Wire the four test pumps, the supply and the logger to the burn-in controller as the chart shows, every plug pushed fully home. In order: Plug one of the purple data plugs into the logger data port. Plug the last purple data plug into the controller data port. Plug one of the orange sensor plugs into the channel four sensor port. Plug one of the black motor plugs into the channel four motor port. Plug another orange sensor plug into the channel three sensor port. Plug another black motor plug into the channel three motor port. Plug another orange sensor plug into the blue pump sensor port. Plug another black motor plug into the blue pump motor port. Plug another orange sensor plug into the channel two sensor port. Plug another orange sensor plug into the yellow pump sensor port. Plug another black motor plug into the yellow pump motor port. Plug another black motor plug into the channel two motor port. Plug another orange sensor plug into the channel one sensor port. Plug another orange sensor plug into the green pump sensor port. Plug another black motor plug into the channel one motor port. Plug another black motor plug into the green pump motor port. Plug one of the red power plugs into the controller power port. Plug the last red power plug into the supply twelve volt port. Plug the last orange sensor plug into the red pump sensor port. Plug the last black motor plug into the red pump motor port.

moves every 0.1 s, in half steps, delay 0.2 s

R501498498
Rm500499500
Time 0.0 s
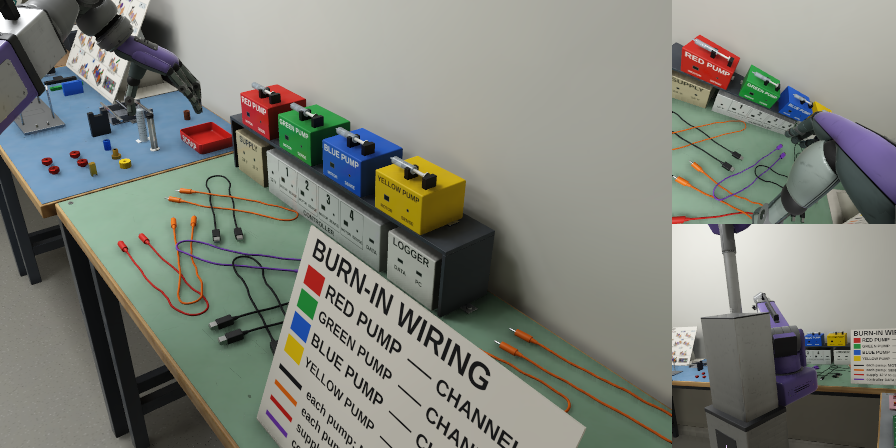C531 R418610531500600500598500520093t515490622i521603619m504605623r487605619l472601598e383567499

Ri498500500m500485501r500493502l500498501
Ri496500500m500461494r500464501l501481507
Ri495500500m501443477r501442485l504457503
Rm502450466r503441464l509441481
Rm502472471r504464462l509453467
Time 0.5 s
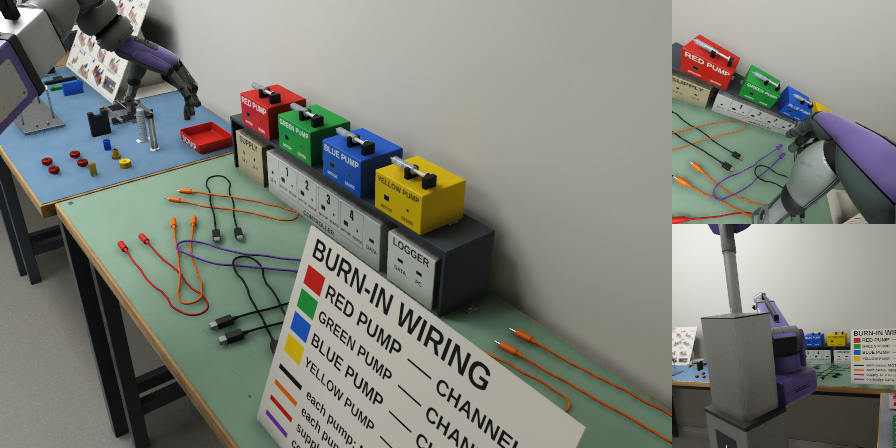C531 R418609531500600500598500520085t515490622i518603619m504576621r487581622l472589604e383567499

Rm501490485r503485473
Rm501497494l503494489
Rm500499498r500499495l501499498
R499494497l501499498
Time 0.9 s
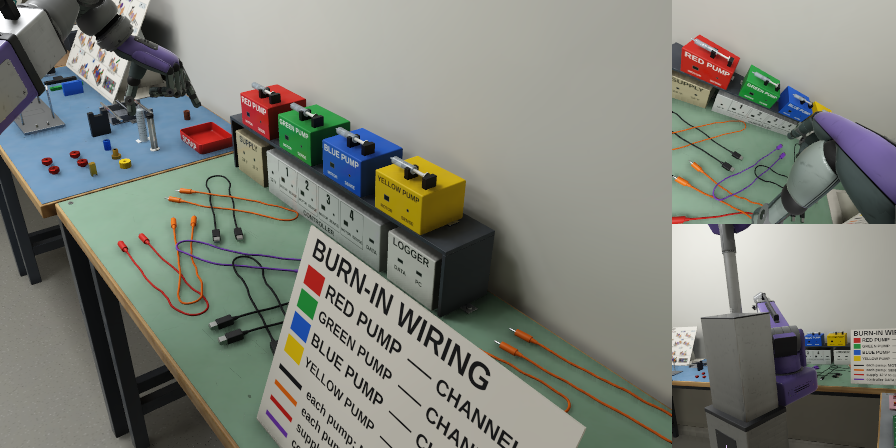C531 R418609531500600500598500520065t515490622i516603619m506537589r491532582l481533575e383567499

R499480497l501500497e499482502
R499462497r500500498l501500498e499464502
R501448498l501500498e499450502
R501444498l501500499e501448503
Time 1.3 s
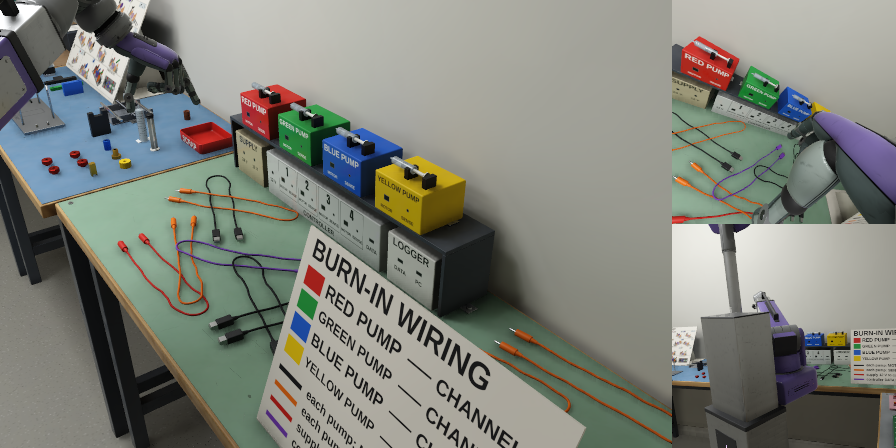C531 R417607531500600500598500520065t515490622i516603619m506536587r491532579l481532572e383566499

R501452498e501454503
R501452498e499454502
R501460498e501462503
R499470497e500470500
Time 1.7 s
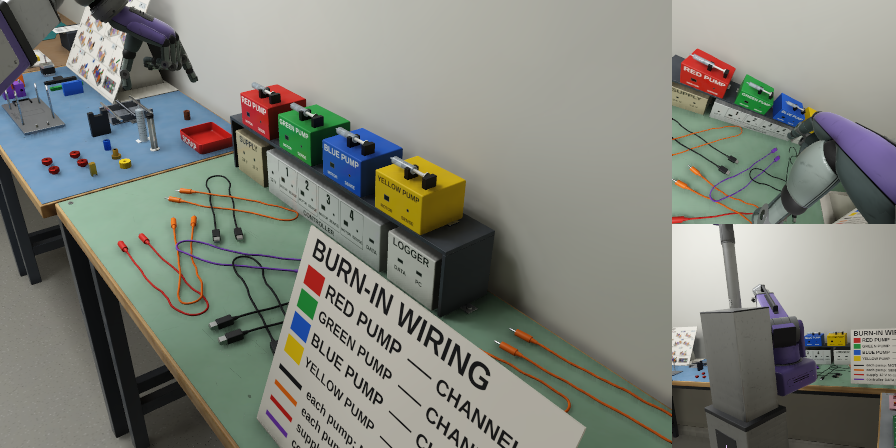C531 R418596531500600500598500520065t515490622i516603619m506536587r491532578l481532571e383554499

R499486497e498484499
hold
hold
hold
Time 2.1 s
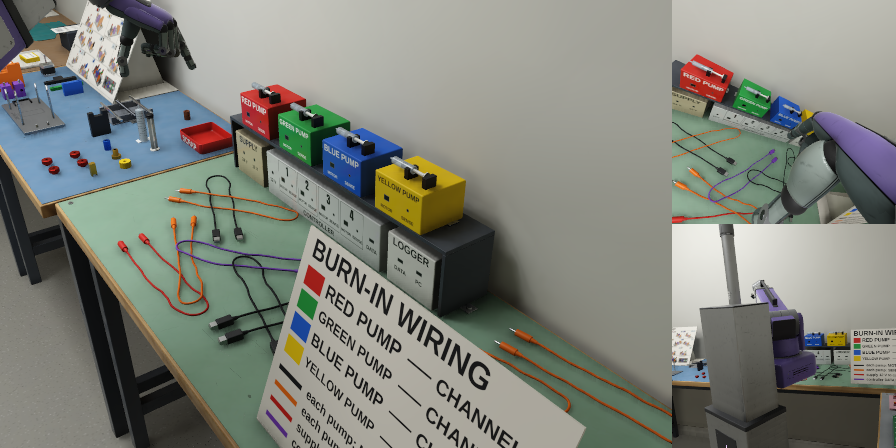C531 R417592531500600500598500520065t515490622i516603619m506536587r491532578l481532571e383550499

hold
R502510496504506500500t500501500
R504526495508514497500t500504500i499496501
R507544495512524497500t500508500i499493502
R510556494515530496500t500510500i500491502
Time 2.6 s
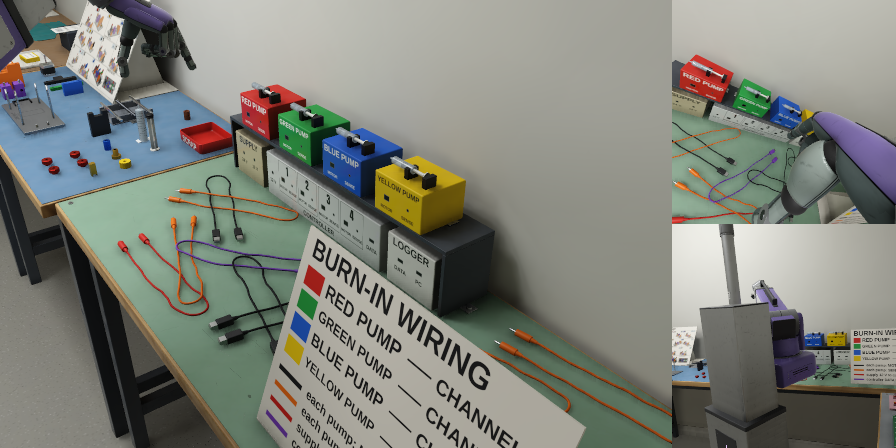C531 R417593531500600501598500519064t515490622i516603619m506536587r491532578l481532571e383551499

R510564494516534494500t500510499i500492502
R510564494516534494500t500510495i500493499
R508564493516534494500t500511489i500491493
R508566493518536495500t500509487i500490488
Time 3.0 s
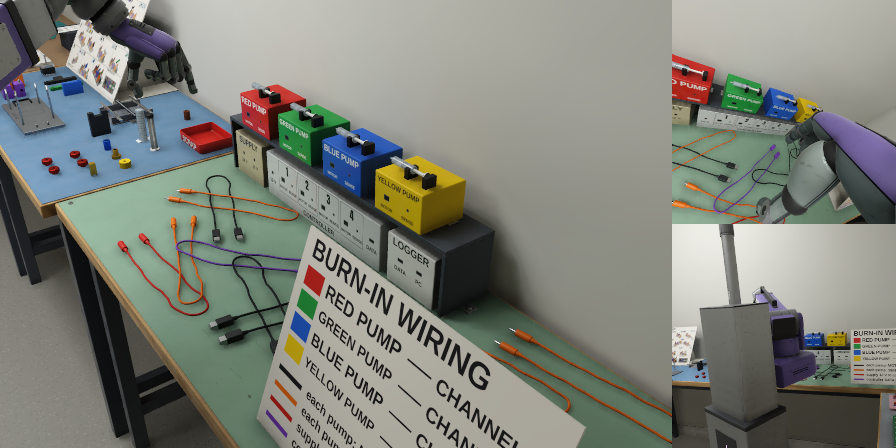C531 R419604531504599510600496499049t515501622i515594621m506536587r491532578l481532571e382561499

R508566493518536495500t501510490i501490486
R509566491518536495500t501509493i501490490
R508564488516534494500t502510495i502490495
R505564485516534494500t501509497i501491499
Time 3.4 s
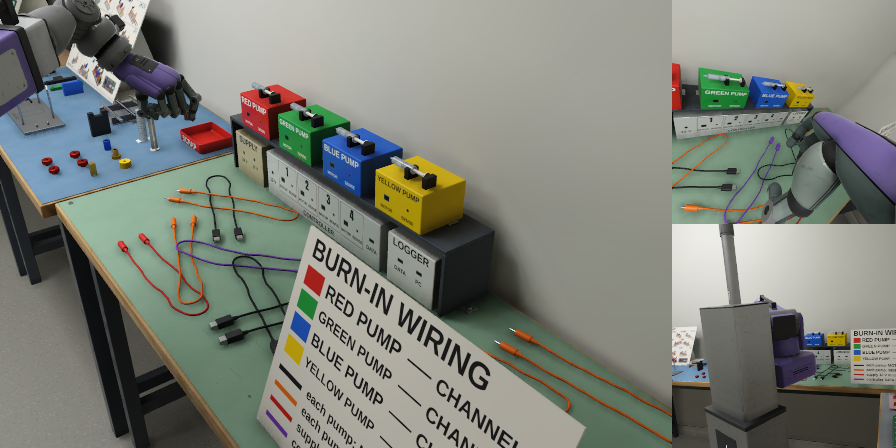C531 R421617530511597520597494475029t516514609i515581610m506536587r491532578l481532571e380573500

R504564482518534495500t501504499i501495500
R503564479518534495500t500503500i500496500
R502564477519532493500t500502500
R501558476519528493500t500498500
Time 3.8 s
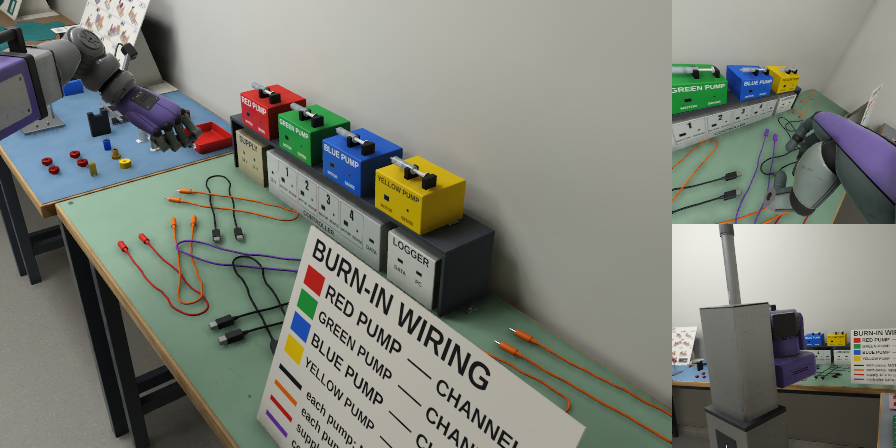C531 R423630528520594528588495452013t517525604i517570606m506536587r491532578l481532571e379585500

R501544479515522496500t500504498i501493497m500500498r500499498l501500499
R499530484510516498500t500500499i500499500m500501500r500499500l501500500
R500516491505510498500t500503499i500497499m500500499l501500500
Rt500500501i499503501m500500501r500500501
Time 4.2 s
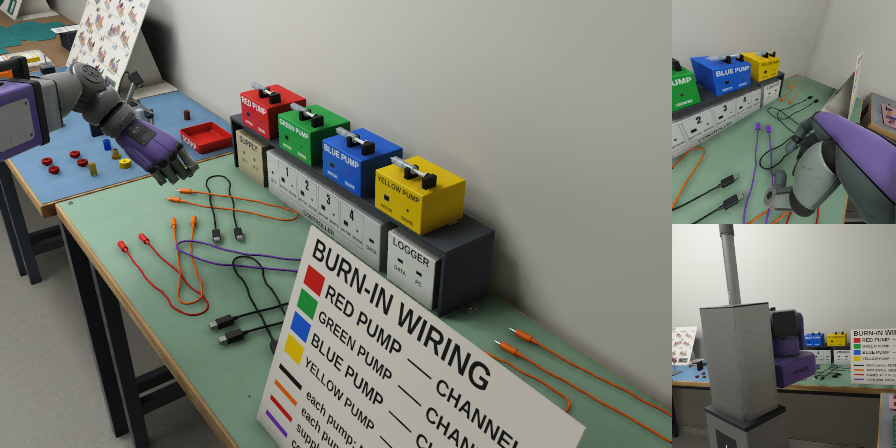C531 R423642524530589534577499436010t517526604i518567605m506536587r491532578l481532570e378596498

Rt500500501
hold
Ri500501500
hold
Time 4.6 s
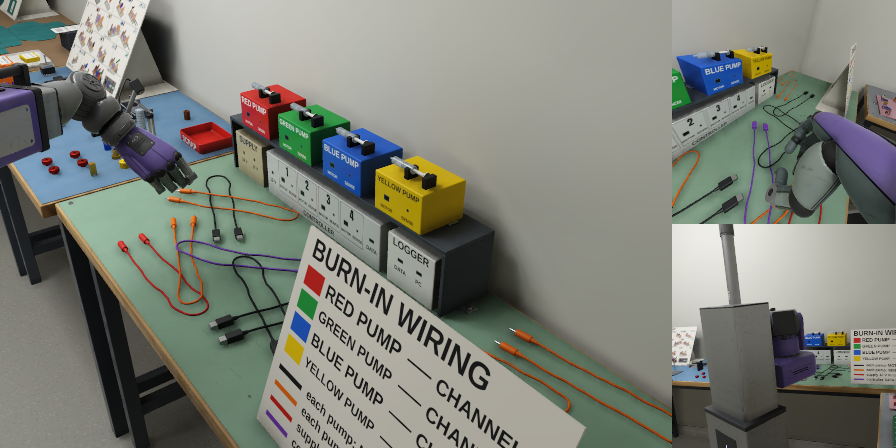C531 R423644523532588535574500432009t517528604i518567605m506536587r491531578l482532570e377598498

hold
R502496496
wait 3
B500501500
B501509500
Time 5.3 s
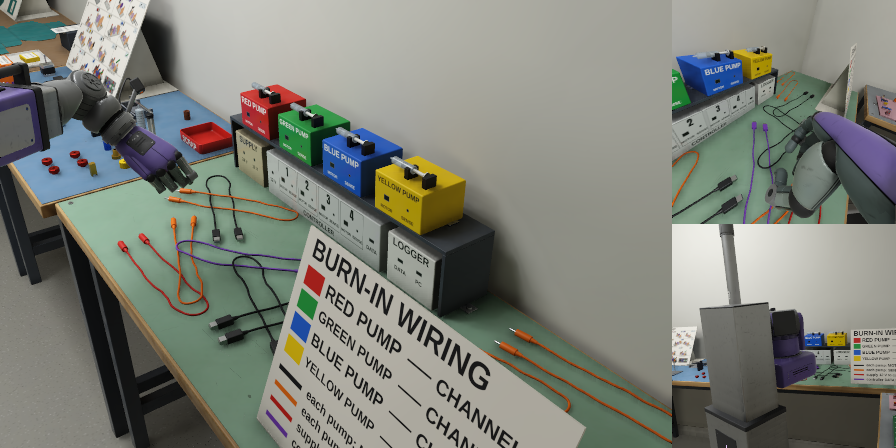C531 R424644523532588535574500433009t517528604i518568605m506536587r491531578l482532570e378598498

B504522500
B507537500
B508549500
B509555500
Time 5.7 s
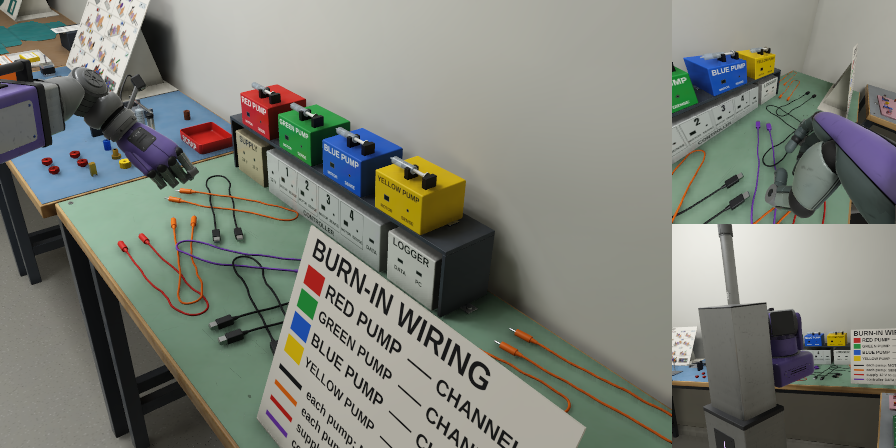C531 R423643531532588535574500433009t517528604i518568605m506536587r491531578l482532570e377598507

B509554499
B508548499
B506536500
B503521500
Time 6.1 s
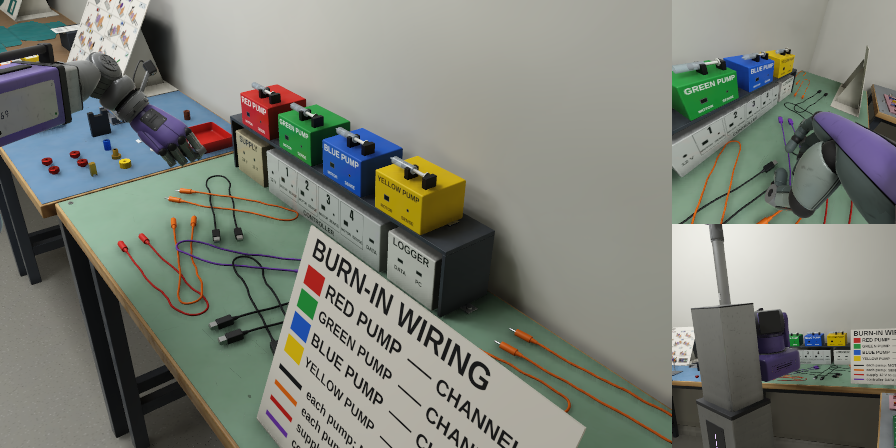C531 R423644553532588535574500432009t517528604i518568605m506536587r491531578l482532570e377598524

hold
hold
R499498497
hold
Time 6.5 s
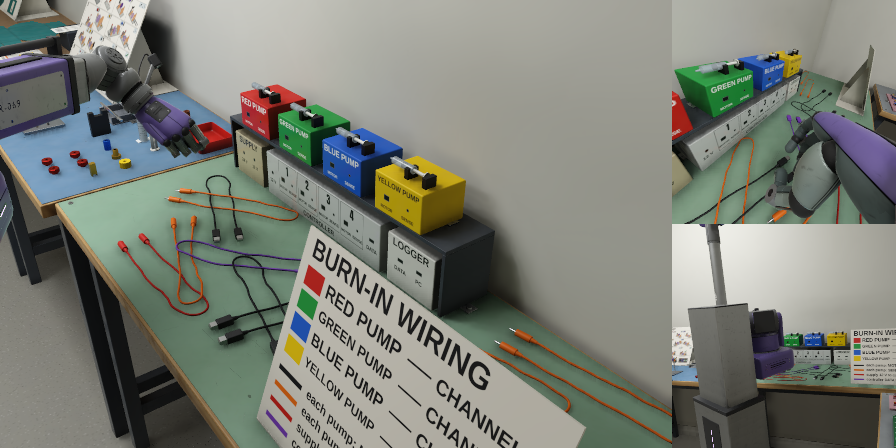C531 R423643559532588535574500432009t517528604i518568605m506536587r491531578l482532570e377598534

hold
hold
hold
R516508485500508500500
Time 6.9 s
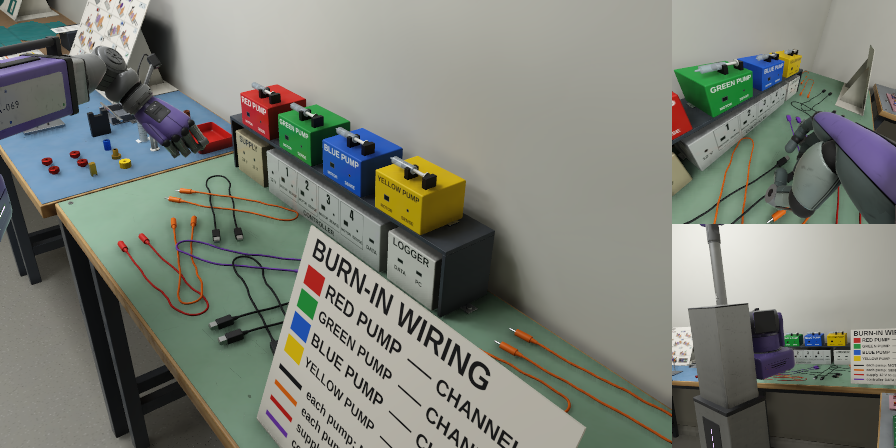C531 R422644560532588535574500432009t517528604i518568605m506536587r491531578l482532570e376598534

R533518472500516500500t500499500
R556532458500526500500
R570538447500532500500
R575544441500536500500
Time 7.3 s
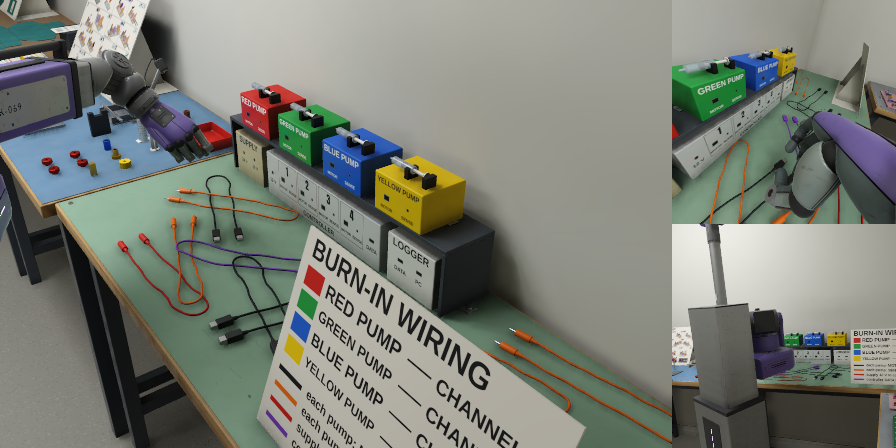C531 R427646556534588532569500427009t517527604i518568605m506536587r491531578l482532570e379599534

R577546437500538500500
R577544437500538500500
R579544436500538500500
R579542436500538500500
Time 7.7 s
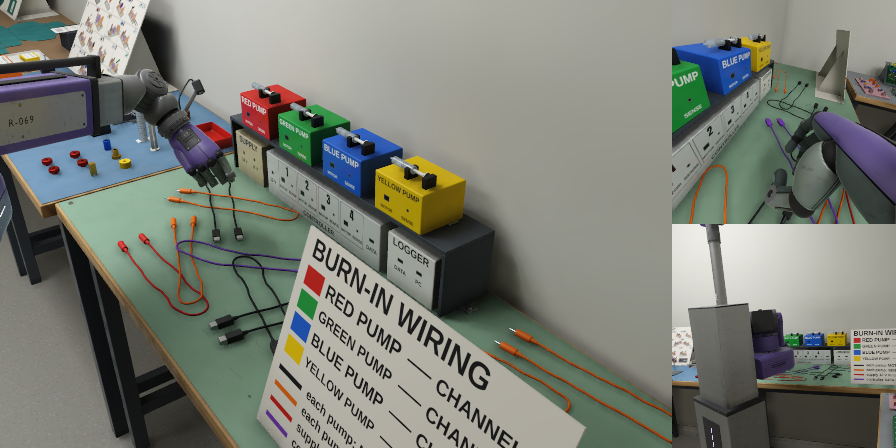C531 R442655545541588523549500413010t517527604i518568605m506536587r491531578l482532570e392606533

R579542436500538500500
R581538437500538500500
R581536437498538499500
R578536440498538499500
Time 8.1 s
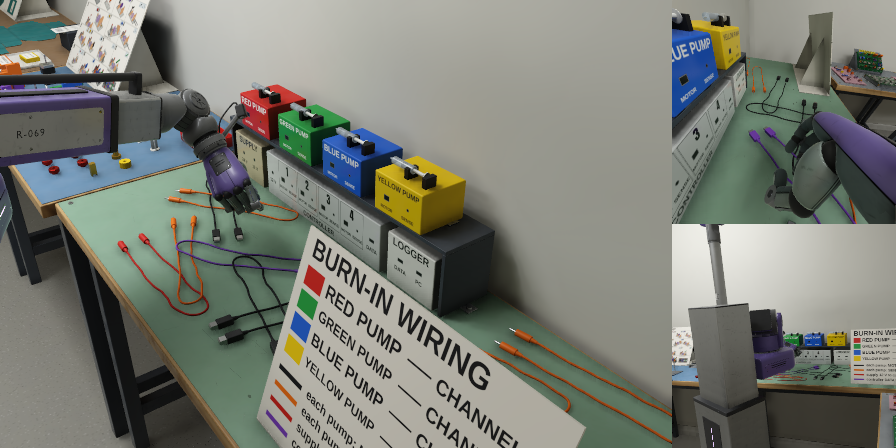C531 R458664532545588513525501403010t517527604i518568605m506536587r491531578l482532570e409614532

R569538444500534500500
R548538459500524500500
R527534475500514500500
R511520492
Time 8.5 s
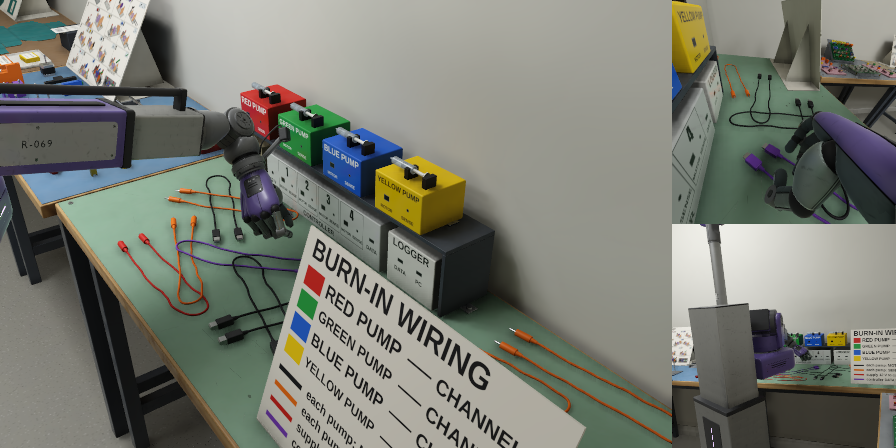C531 R473672520547588501501501400010t517527604i518568605m506536587r491531578l482532570e428621530

hold
R499500497
hold
hold
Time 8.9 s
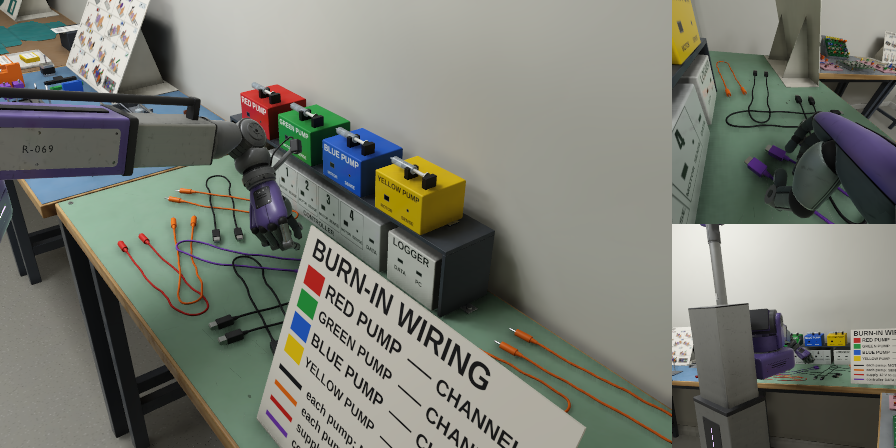C531 R475676518547588499497500400010t517527604i518568605m506536587r491531578l482532570e433625529

R518512500t500499500i500501500
R535528501500502500500i500502500
R544544501t500499500
R538550500500502500500t500499500
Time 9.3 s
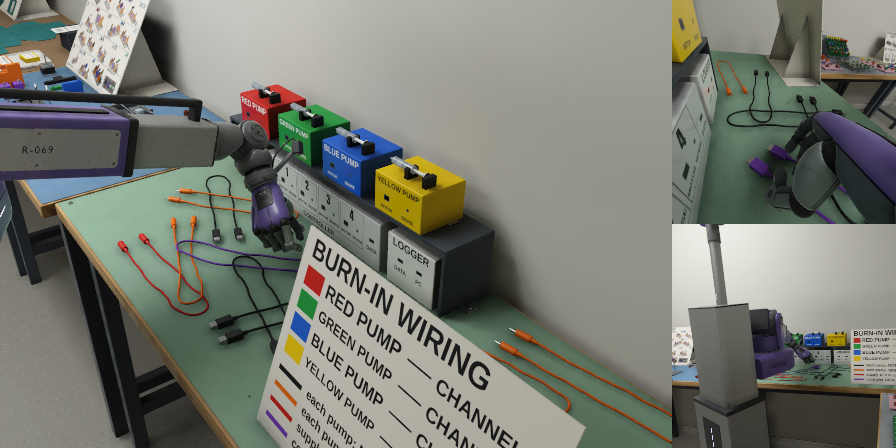C531 R477677518547588499497500400011t517527604i518568605m506536587r491531578l482532570e433626529

R522546500
R507536499
R501518498
R501514498t500502500i500499501
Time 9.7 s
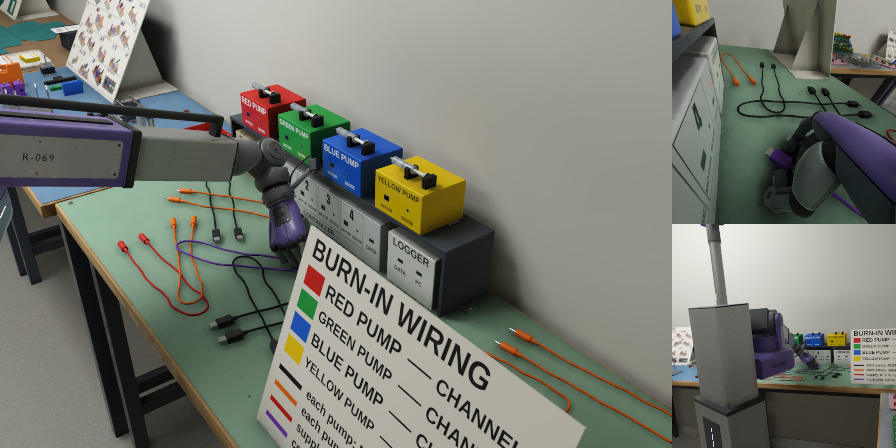C531 R484686519547588498496500400012t517526604i518569605m506536587r491531578l482532570e441634531

Rt500505500i500496500
Ri500496500
Rt500504500i500495500
Ri500495500
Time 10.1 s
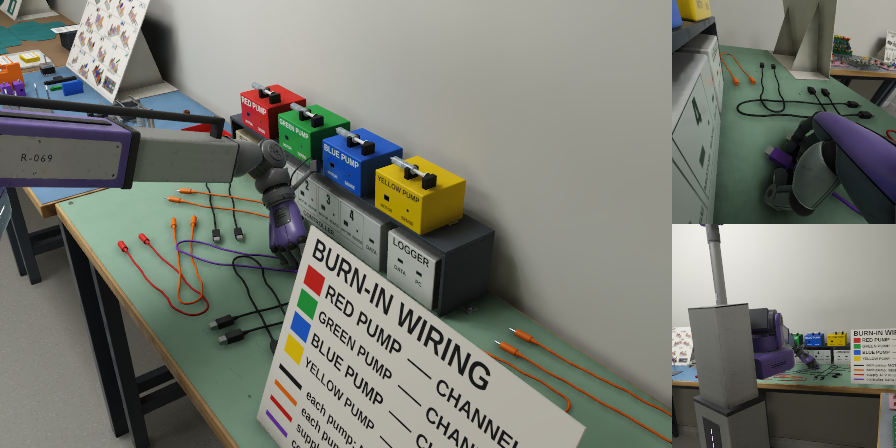C531 R483687519546589497496498400007t518529604i518567605m506536586r491531578l482532570e442636532

Rt500502500i500495499
Rt500502500i501495499
Rt500500499i500497498r500500499
Rt500505497i501494496m501500497r500499497l501500498
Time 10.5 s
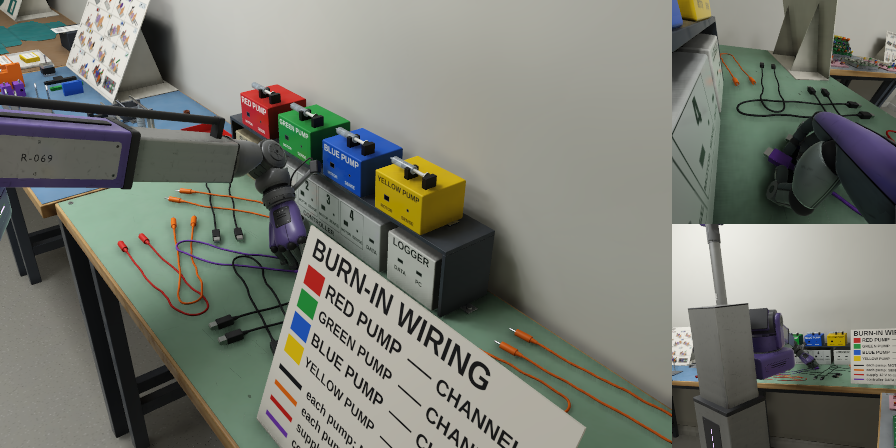C531 R483687519546589497496498400002t517532604i518562605m506536586r491531578l482532570e442636532

Rt501510495i502490494m501498496r500499496l502499496
Rt501510495i502489494m501498496r500499496
Rt501512494i502488493m501498496r500499496l502499496
R502512501504500497500m501498496r500499496l501499496
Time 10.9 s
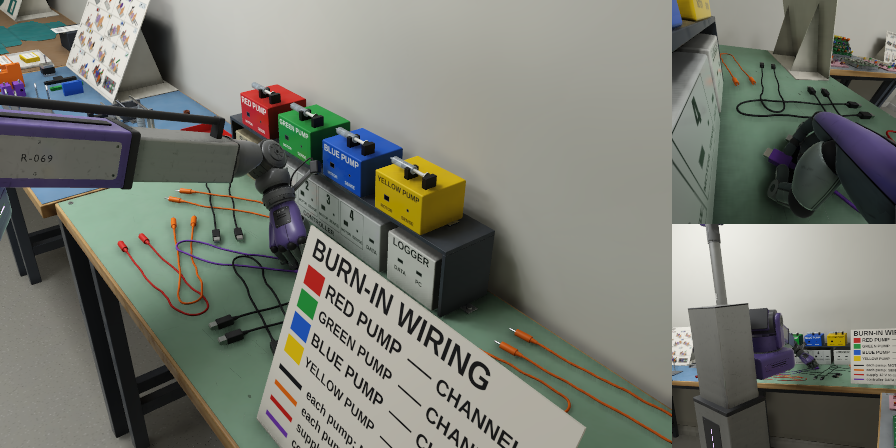C531 R483687518546589497496498400000t517533604i519560604m506535584r492530576l483531567e442636532

Rm501498496r500499496l501499496
Rt502511494m501499496r500499496l501500496
Rm501499496r500499496l501500497
Rm501499496r500499496l501500497
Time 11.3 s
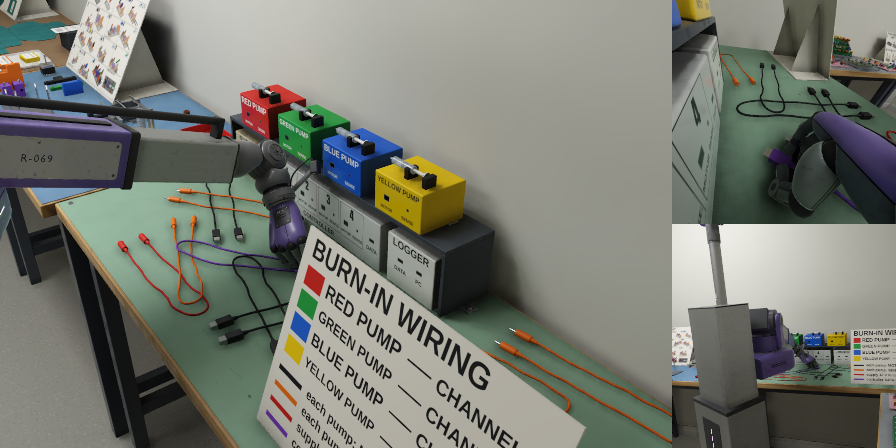C531 R483687518546589496496498400000t517534604i519560604m506534582r492529571l483530562e442636531

Rm501499496r500499496l500500498
R492506503t502516490i504483489m501499496r500500496l500501499
R477494502t502518488i504482487m501499496l500501499
R466476497504498497500t502519488m501499496r500500497
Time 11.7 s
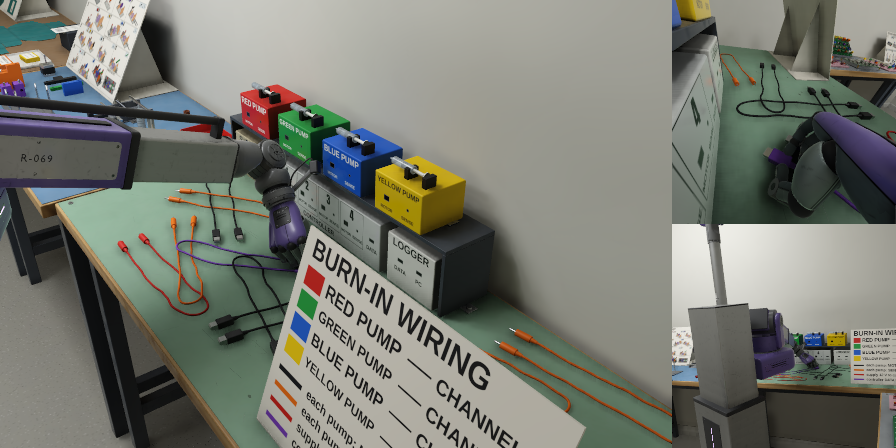C531 R483687518546589497497498400000t518534604i519560604m506535580r492528567l483530558e442636531

R469450485504490497500m500499496r500500497
R491442469503480499500t502515491i503485491m500499496l500500499
R524456454502470501500t502510494i502489494m500499496r500500497
R553474445504466502500t502508495i502491496m500499496
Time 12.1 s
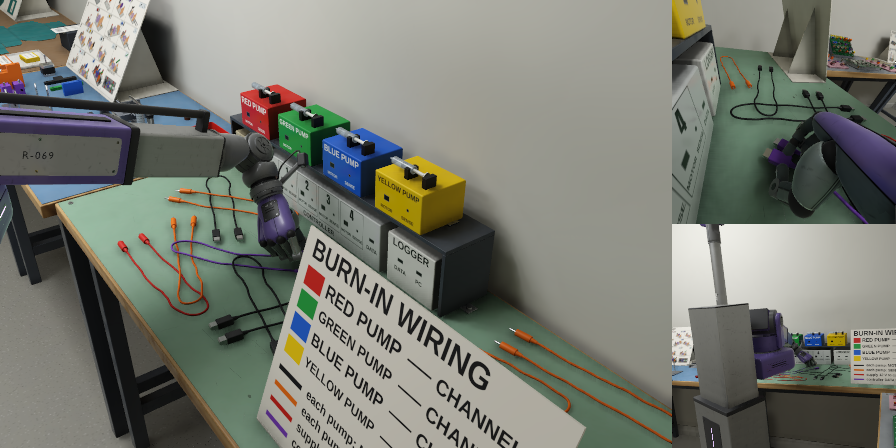C531 R478679516547588501503500400000t517534605i519560604m507533573r492528565l483531557e434628526

R566482441504464502500t502509494i502490494m500500497
R569482435503462499500t501511493i502487492r500501499l501500501
R567484434503462499500t501513492i502485491
R561488432504462502500t501515490i503484489
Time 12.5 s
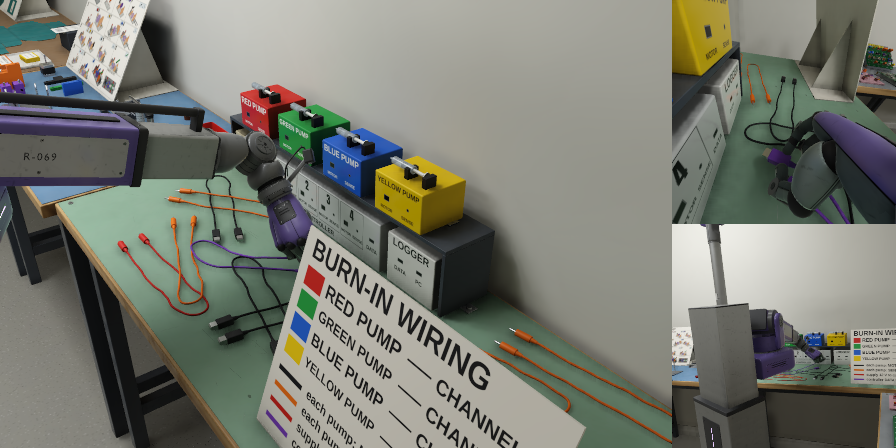C531 R488676507544589513524502403000t518534605i520560604m507532570r492528563l483531556e437625514

R558490430504462502500t502517489i504482488
R555492436504464502500t502518488i504481486
R560494449504466502500
R559496469504474502500
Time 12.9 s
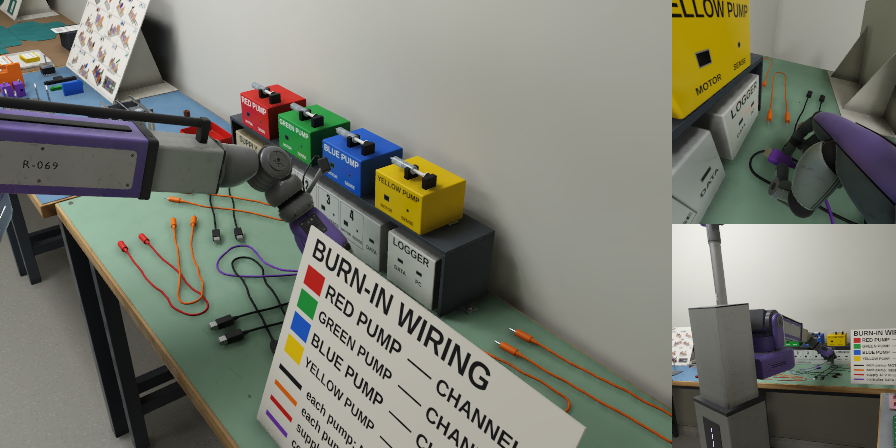C531 R500674495538589525548504412000t517534605i519560604m507532569r492529563l483531556e444622495

R550496493503484499500
R535498506
R517498506t503514491i503485491
Rt502510494i501489494l501500500
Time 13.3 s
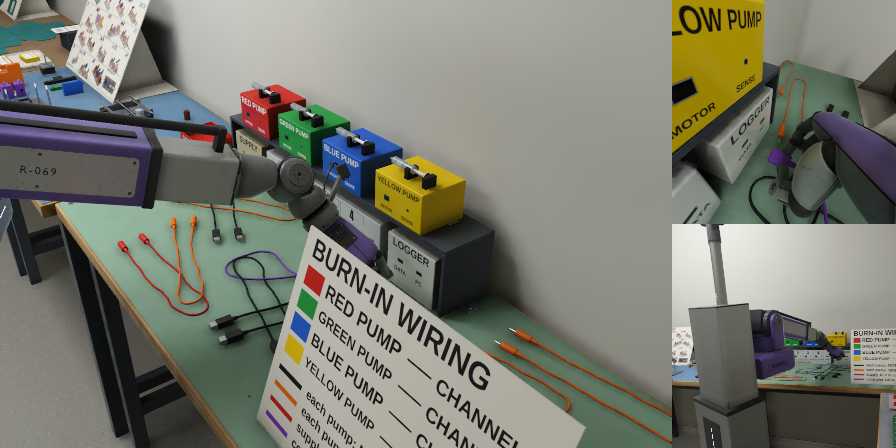C531 R511673491532589532561507421000t517534605i519560604m507532569r492529563l483531556e453621485

Rt502508495i502491495
Rt501508495
Rl500500501
hold
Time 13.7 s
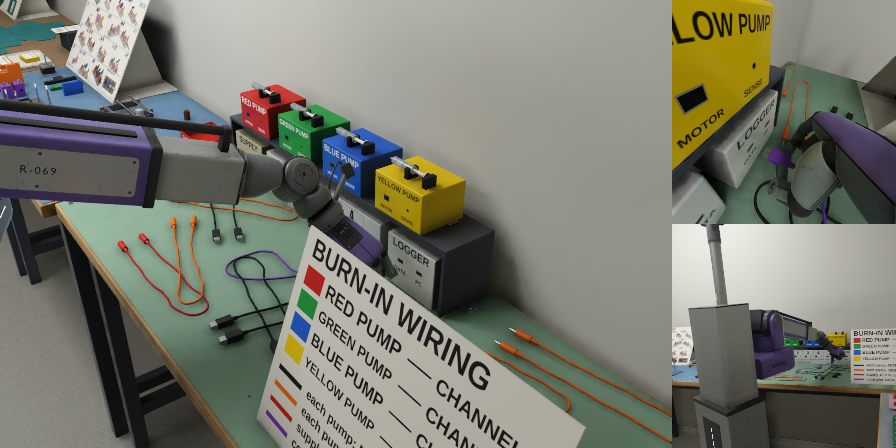C531 R512673491532589532561506421000t519534605i519560604m507532569r493529563l483531556e454621485

hold
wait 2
R506498505499496502500
R515500511499490502500
R520500514499490502500
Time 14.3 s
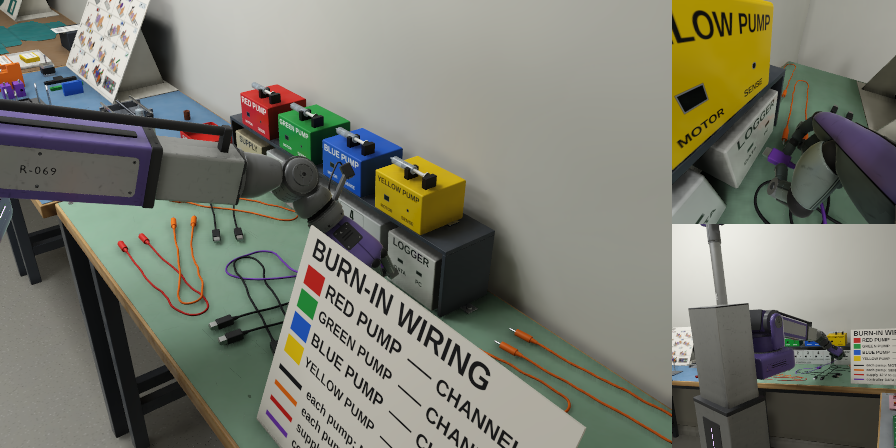C531 R512673492532589532562506422000t519534605i519560604m507532569r493529563l483531556e454621485

R517500510499492502500
R512498508
R507498503
R505498503502502501500
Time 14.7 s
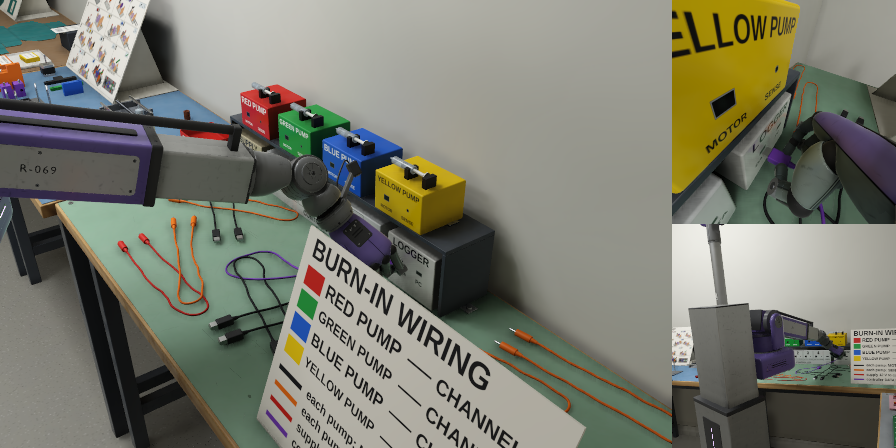C531 R516673494529590533566507425000t519534605i519560604m507532569r493529563l483531556e458621487

R504500502505506504500t500509494i501489493
Rt501511493i502487492
Rt501513492i503486491
Rt502515491i504484490
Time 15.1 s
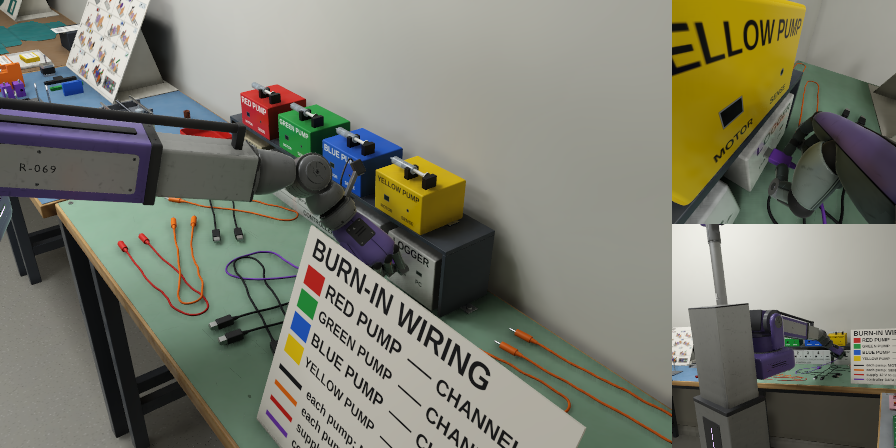C531 R516673495528590534564509424000t517534604i519560604m507532569r493529563l483531556e459621487

Rt503517490i504483488
Rt503518488i504481487
hold
R502500501502500501500t503521486i505480485
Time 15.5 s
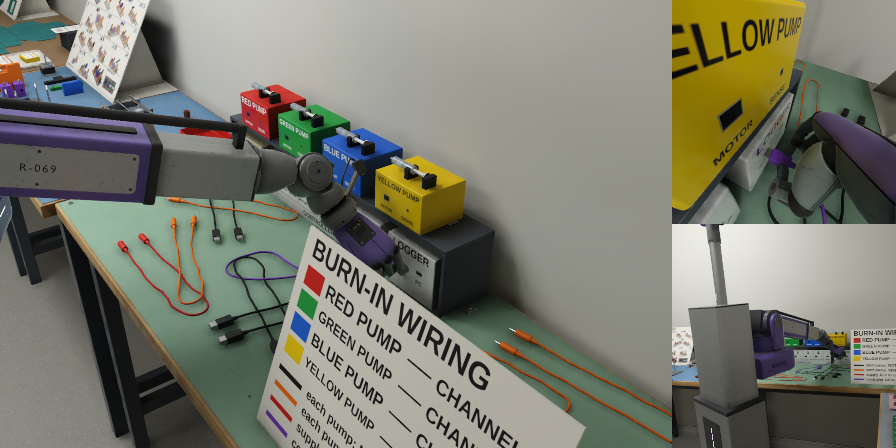C531 R516673495528590534564509424000t517534605i519559603m507532569r493529563l483531556e460620487

R504500502505500503500t503522485i505479484
R504500502504502502500
R504500502496504498500
R504500502494504495500
